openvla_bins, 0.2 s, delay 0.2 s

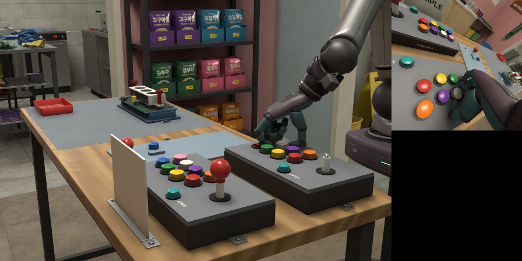R 192 43 1008, 1 96 28, -99 -3 15, 21, tips 17 22 106, 17 72 107, 6 43 74, -10 41 66, -21 39 59. Camera 363, -1 -96 -28

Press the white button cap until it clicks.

120 121 126 128 128 128 55 128 128 128 128 128 128 128 128 128 128 128 128 128 128 128
